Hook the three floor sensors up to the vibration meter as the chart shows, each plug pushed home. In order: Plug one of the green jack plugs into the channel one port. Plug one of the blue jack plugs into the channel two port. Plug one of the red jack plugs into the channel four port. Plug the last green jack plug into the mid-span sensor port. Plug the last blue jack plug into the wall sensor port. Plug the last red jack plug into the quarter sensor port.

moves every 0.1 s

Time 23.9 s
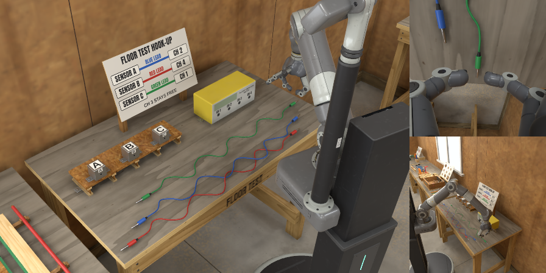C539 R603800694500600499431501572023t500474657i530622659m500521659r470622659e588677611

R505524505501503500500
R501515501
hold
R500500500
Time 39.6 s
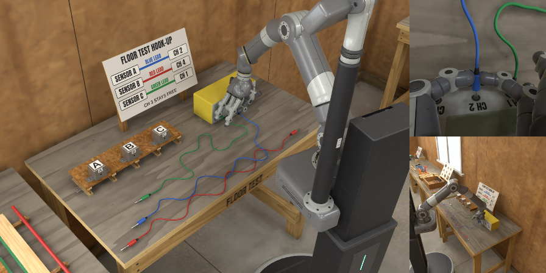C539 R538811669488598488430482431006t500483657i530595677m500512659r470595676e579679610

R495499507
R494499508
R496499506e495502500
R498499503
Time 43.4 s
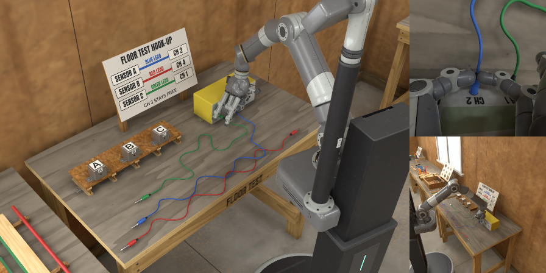C539 R536811670489598487438483424001t500485659i530598675m500509660r470607671e578681611

hold
R499500500t500518488i500498501m500474482
hold
hold
Rt500516489i500501499m500477484r500502498
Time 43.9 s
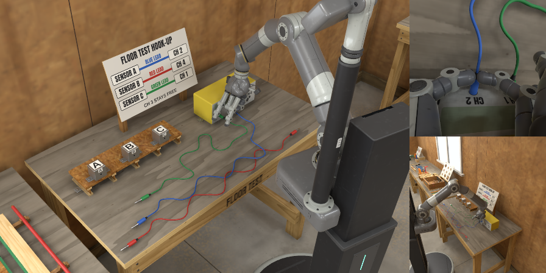C539 R536811670489598487438483424001t500484659i530596676m500509660r470607671e578681610

Rt500507494i500513492m500490492r500507495
Rt500497498i500517490m500506499r500509493
Rt500493499i500525483m500512500r500512491
Rt500492499i500519487m500513501r500510492
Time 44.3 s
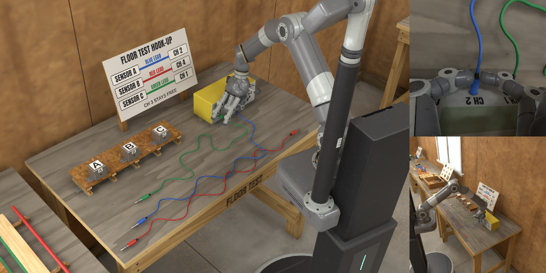C539 R536811670488598487438482424011t500481657i530616664m500515659r470617663e578681610

Rt500492501r500509492
Rt500497501i500505496m500503501
hold
R502492500t500498500m500503500
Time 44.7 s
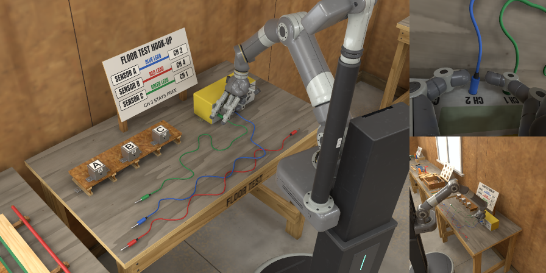C539 R536810670488598487438482424022t500476658i530624657m500521660r470624657e578681610

R506479500500501499500
R513473497500505499500
R520477492500512499500
R526483488501519499500t500499500
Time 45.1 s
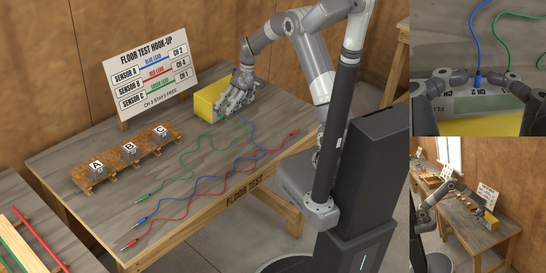C539 R542800668488599489428484432026t500474658i530624657m500524660r470624657e582673605

R530488485501524498500
R533490483501528497500
R534492482501529497500e504478473
R534493482501529497500
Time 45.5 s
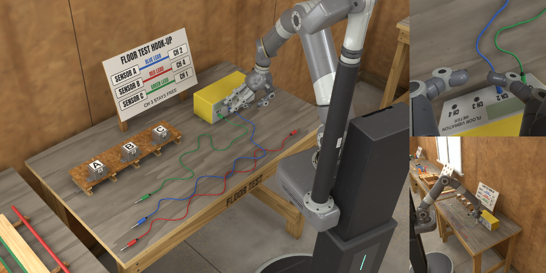C539 R557796661488599497406488469027t500474658i530624657m500524660r470624657e586663594

R533494482500529497500
R534497482500529496500
R535499482500529496500
R533501482499529497500
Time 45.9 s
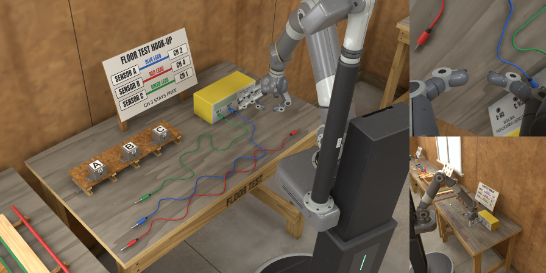C539 R573795653492600502401492514027t500474658i530624657m500524660r470624657e588656584

R534503483499529497500
R534505483498529496500
R533506482498529496500
R531508484498527497500
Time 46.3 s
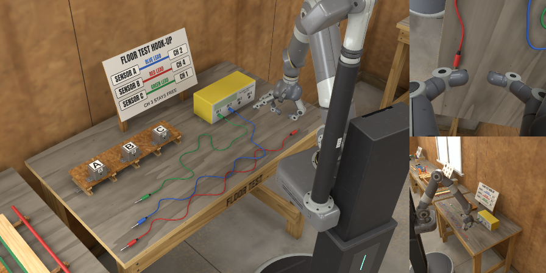C539 R587797646498600502417497556027t500474658i530624657m500524660r470624657e589654580

R528511486498524498500
R521516490499517498500
R511522494499509498500
R504519497499504499500e491509514
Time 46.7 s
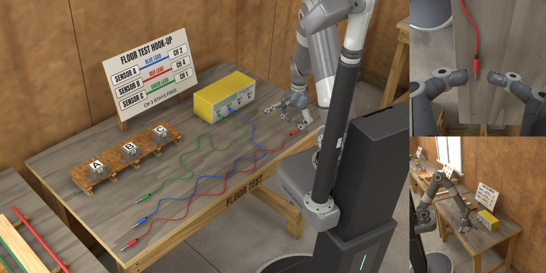C539 R595805642500600500432500573027t500474658i530624657m500524660r470624657e588656583

R502510499
hold
hold
hold
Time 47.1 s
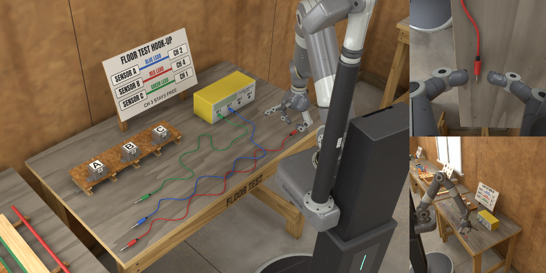C539 R596807642500600500432500573027t500474658i530624657m500524660r470624657e587657585

hold
R499509501
R499519501
R499524501
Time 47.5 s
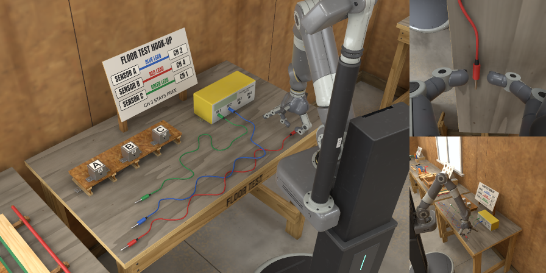C539 R595812642500600500432501573027t500474658i530624657m500524660r470624657e586659589

R500522501t500504500m500496500
R500516500501499500500t500505500m500495500
R500511500
Rt500504500m500495500
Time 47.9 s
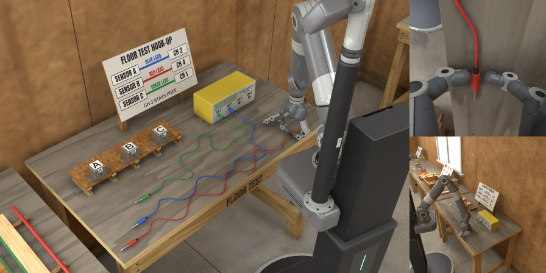C539 R595819642501600500431500573018t500478658i530624657m500520660r470624657e585663595

R500501500m500495500
Rt500503500
Rt500503500m500495500
Rt500504500m500495500
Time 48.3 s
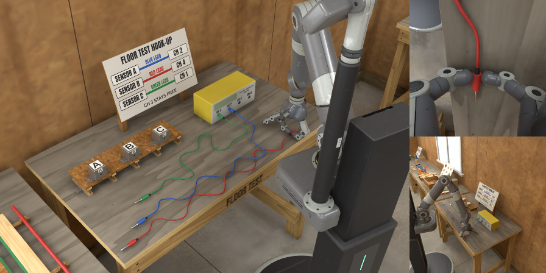C539 R595819642500600500431500573011t500481658i530624657m500515660r470624657e585663595

Rt500499500m500495500
Rt500502498i500499501m500496497r500499501
Rt500508495i500495504m500486491r500496504
R500499500t500515491i500493506m500479485r500493506
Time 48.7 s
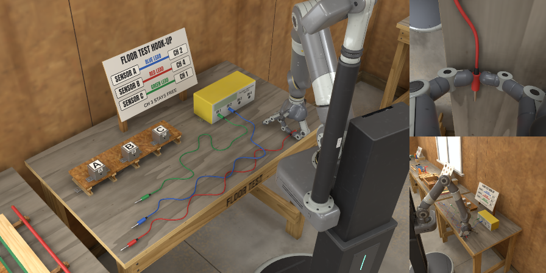C539 R595819642500600500431500573007t500482657i530622659m500512658r470623659e586663595

R500488500t500516491i500493506m500477485r500492506
R499477502500498501500t500516491i500492506r500492506
R495477507501491501500i500492506m500477486r500492506
R491485515501483501500i500492506r500492505
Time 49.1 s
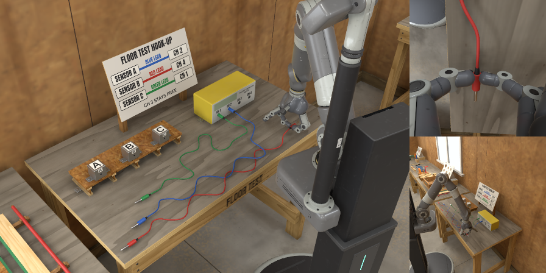C539 R594810644499600502425498566005t500483657i530613667m500512659r470613666e587659590

R487492522501476502500i500492505m500476485r500492505
R485495526501471503500i500492505r500492505
R484496528501469503500i500495503r500492505
R483497528501469503500i500494503r500492505e507508514
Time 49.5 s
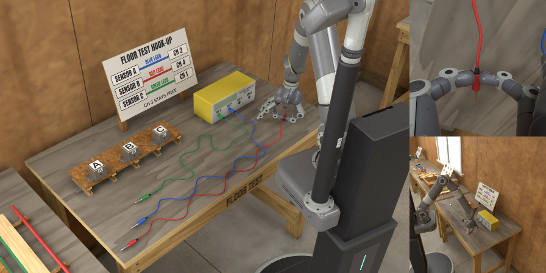C539 R587808656495600501404494526005t500483657i530605672m500512659r470603672e591661593

R483498528501469504500r500491504e508510516
R484498528501468504500
R484498528500468504500i500495502r500495502
R483499528500469504500
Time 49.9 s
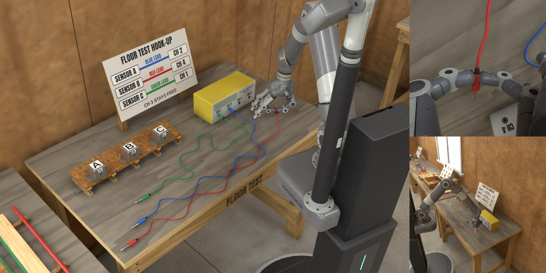C539 R579807668489599497403489477005t500483657i530599675m500512659r470595675e594666601

R483500529500469504500i500495502
R484500528499470504500
R485501527498472503500
R485503525499476502500
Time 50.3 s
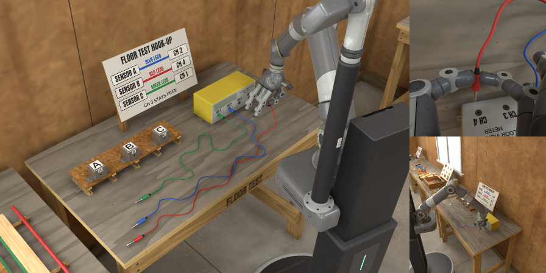C539 R572808680488599489423484438005t500483657i530595676m500512659r470595676e597675612

R483508522500485502500
R484511519500493501500
R490508511500497501500
hold
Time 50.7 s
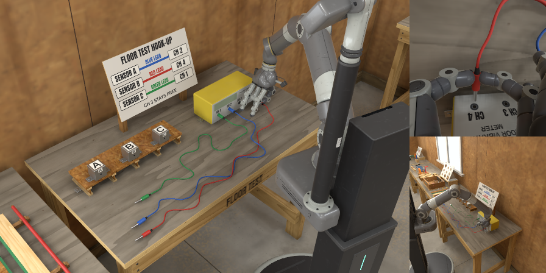C539 R566811687487598487431482430005t500483657i530595676m500512659r470595676e596684619

hold
hold
hold
hold
hold
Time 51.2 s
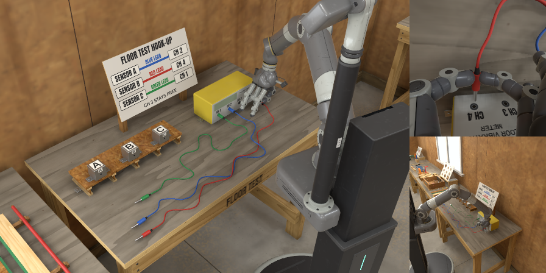C539 R566811686487598488431482430005t500483657i530595676m500512659r470595676e596684618

hold
R498501504500500499500
R495501507
R493501507
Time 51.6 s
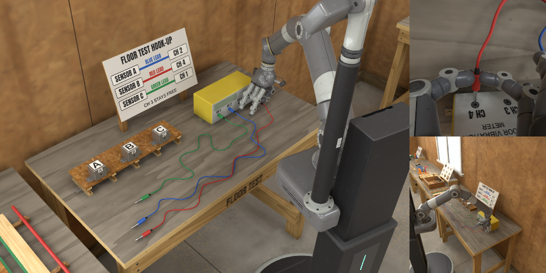C539 R565812688488598488431483430005t500483657i530595676m500512659r470595676e595685619

R494500507e493505502
R494499507
R494499506
R494500506
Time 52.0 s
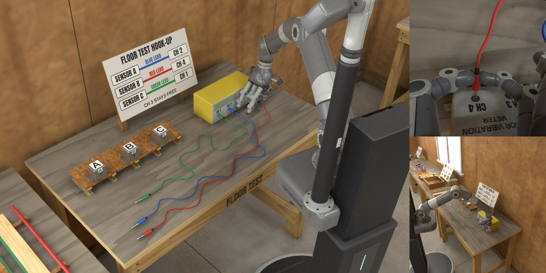C539 R562811691488598488431483430005t500483657i530595676m500512659r470595676e592688620

R495499506
R495499506
R494499507
R495500505
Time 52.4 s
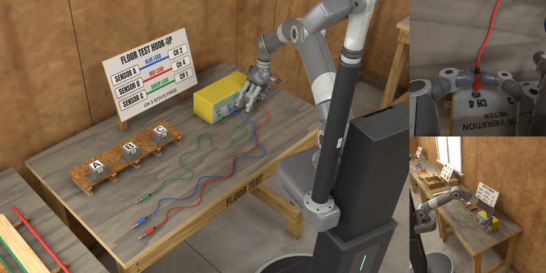C539 R561811693488598488431483430005t500483657i530595676m500512659r470595676e591690621

R499499502
hold
R499500502500500499500
hold
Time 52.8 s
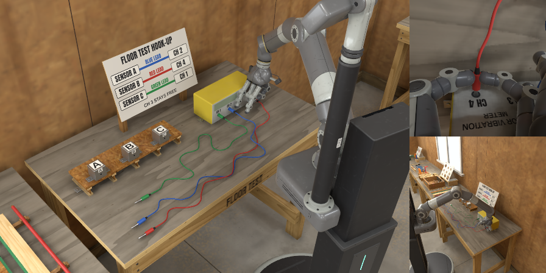C539 R561811693488599488431483429005t500483657i530595676m500512659r470594676e592689621

hold
Rt500508496m500487493
Rt500500501m500499500
Rt500498500m500501500
Rt500497499m500502499
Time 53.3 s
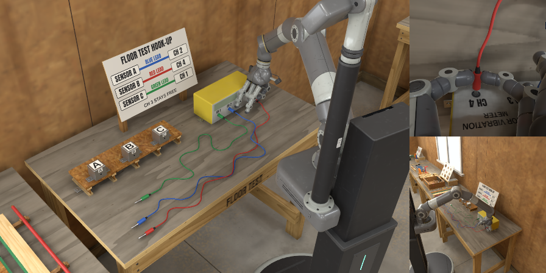C539 R561811693488599488432483429009t500482658i530595676m500514660r470594676e592689621

Rt500497499m500501499
hold
Rt500499500
hold
R500499499499500499500
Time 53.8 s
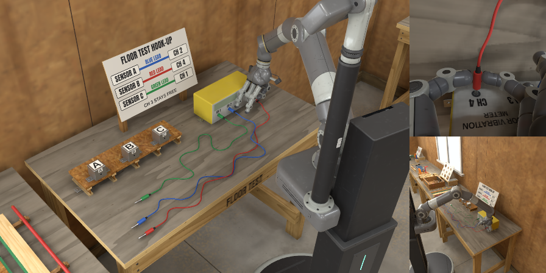C539 R561811693488599489432483429012t500480657i530595676m500516660r470594676e592689621

R501499498499499499500
R502500496499497500500m500500499
R503500494499495500500
R504499494499495499500t500505501i500530481m500496501r500530481
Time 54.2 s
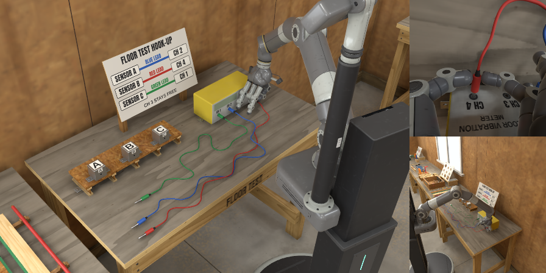C539 R562811691489598487436483425012t500480657i530596676m500515659r470595676e592689621

R503499496500497499500m500497501
R501500498500498500500m500496501r500525483
Rt500499500m500495500
R500500499m500495500
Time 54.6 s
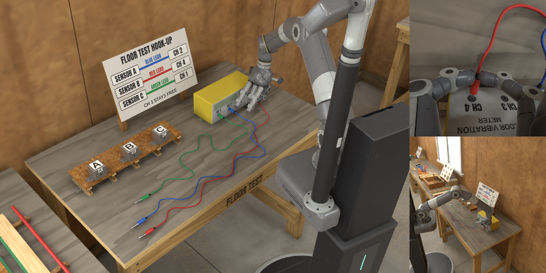C539 R562811690489599487438483423005t500483658i530624658m500511660r470624657e593688621

Rt500502499i500501499m500497498
Rt500504498i500498501m500497497r500496504
Rt500506498i500497503m500497498r500494505
R499500502i500496503r500493506
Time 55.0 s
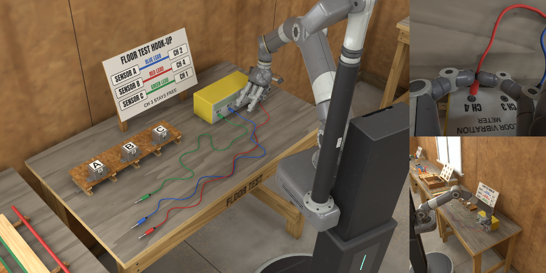C539 R562811690489599486438483423003t500483658i530619662m500510659r470620661e593688620

R497499503t500505498i500498502m500495498r500494505
R494499505t500506497i500498502m500494497r500493505
R493499507m500493497
R492499508m500492496
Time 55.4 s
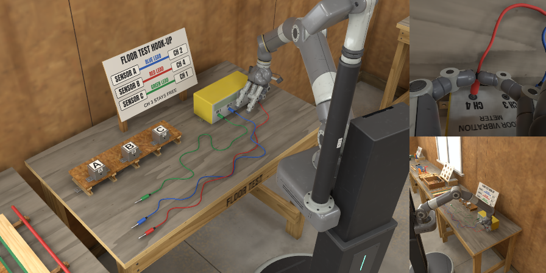C539 R562811691490598486438483424003t500484658i530616665m500510660r470612667e592689621

R490499509t500507496m500491495r500496503
R489499510m500489494r500497502
R488500510
R493499505t500508496m500488494
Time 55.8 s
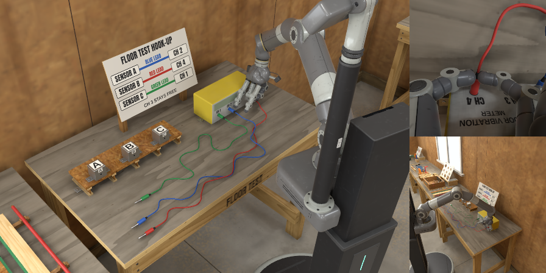C539 R560811693490598486438483424003t500484658i530616665m500510659r470609669e591692622

R497499501t500508495m500487493
R499500500t500509495i500499500
R499500500
Rt500510494i500498502m500486492r500499501
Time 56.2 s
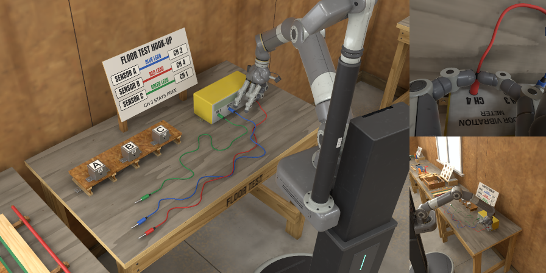C539 R560811693489599487438483424002t500484658i530614665m500510660r470609669e591691622

Ri500494504m500485492r500498501
hold
Rt500506497i500498501m500492496r500499500
Rt500500499i500504497m500500499r500502499
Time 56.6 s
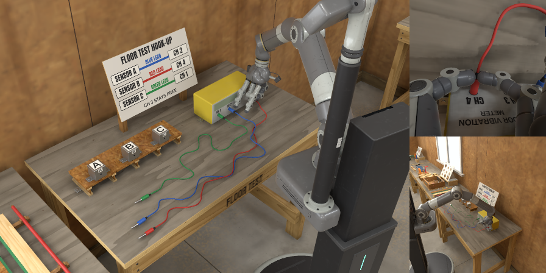C539 R560811693489599486438483424002t500484659i530610668m500510660r470607670e591691622

Rt500498500m500502500
Rt500497500m500503500
Rt500496500i500502499m500505500
R499500500t500492500i500504497m500510500r500504497
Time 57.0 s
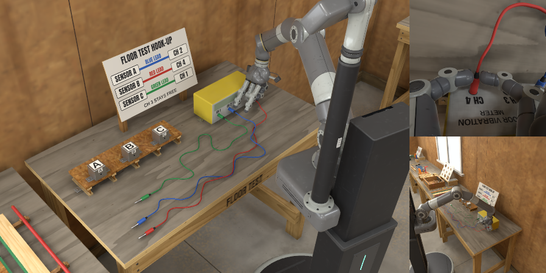C539 R560811693489598486438483423009t500481658i530615665m500513659r470609669e591691622

Rt500492499i500507495r500509493
Rt500495500i500508494m500506501r500511492
Rt500499500i500506495r500511491
Rt500502500i500503497
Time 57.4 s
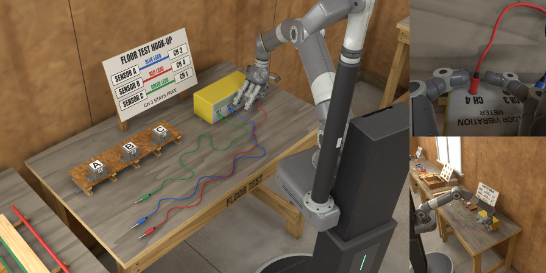C539 R560811693489599486438483423022t500475658i530622660m500520660r470621660e591691622

R502493500t500498500i500503497m500504500r500505496
R505481499t500498500i500505496
R502475494500498500500
R494477485500496500500i500504497
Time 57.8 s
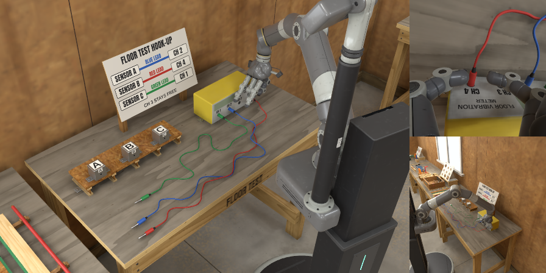C539 R561803691489599487440483422026t500474658i530624657m500524660r470625657e593686619

R482483475501493499500i500501499
R472488465501490499500
R466491458501488499500
R463492454501487499500e482479475
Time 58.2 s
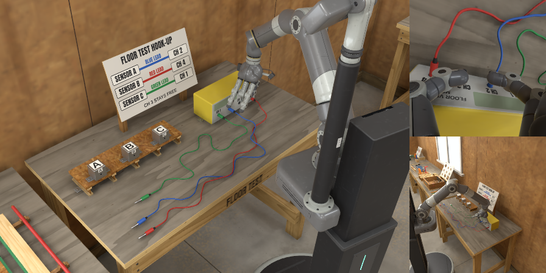C539 R548798675492599488453485413027t500474658i530623659m500524660r470625657e589676610

R462492452501486499500i500502498
R461492452501486499500
R461493452501486499500
R461495451501485499500
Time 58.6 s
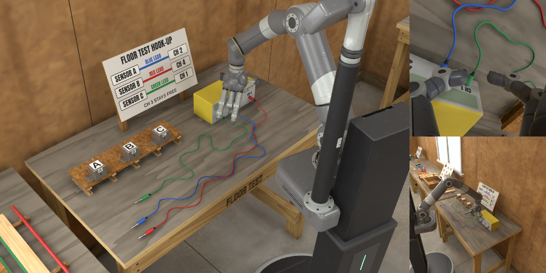C539 R531795653496599489473488405027t500474658i530623659m500524660r470625657e582668599

R460496451501485499500i500503497
R460496451501486499500
R461498451501486500500
R461499452501486500500
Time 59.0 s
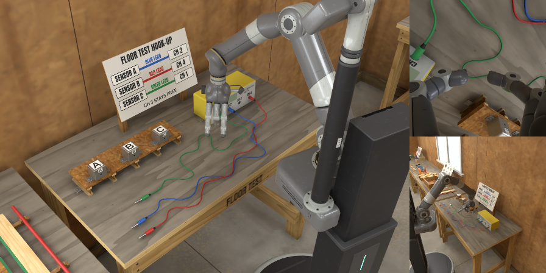C539 R514793632500600491494491401027t500474658i530622659m500524660r470625657e576664590

R461499451501486500500
R461499452501486500500e480499481
R461500451501486500500
R460501451502486501500
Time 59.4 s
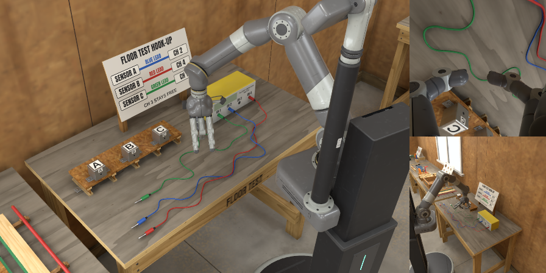C539 R496793610502600493516493402027t500474658i530622659m500524660r470625657e567664582

R461501452502486501500
R461502451501486501500
R461503451501486501500
R461504452502486501500
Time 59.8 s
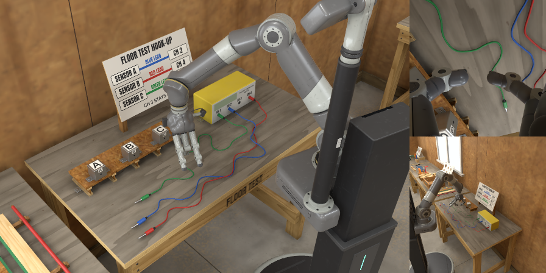C539 R479794588502600496537496407027t500474658i530622659m500524660r470625657e557666576

R462505451502486501500
R461505451501486501500
R462506452501486501500
R462506453501486502500e473517479
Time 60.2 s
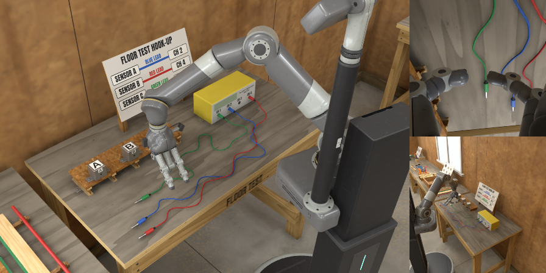C539 R462797566502600499556498417027t500474658i530622659m500524660r470625657e545673569

R466507457501487502500
R473510465501490502500
R482515477501493501500
R490521488500496501500
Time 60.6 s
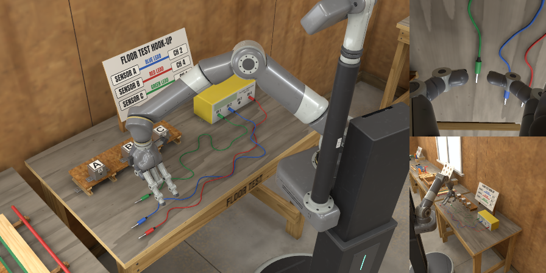C539 R451803553501600500567500426027t500474658i530622659m500524660r470625657e536681561

R496519495
R499509499500500501500
hold
hold
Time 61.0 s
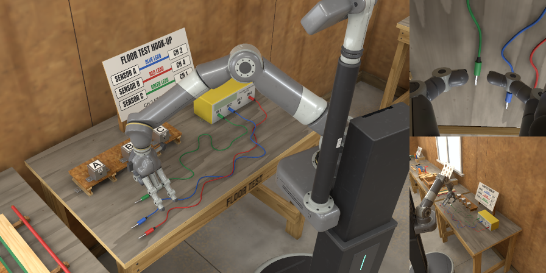C539 R451806552500600500568500427027t500474658i530622659m500524660r470625657e533684561

hold
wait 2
R500499501
hold
hold
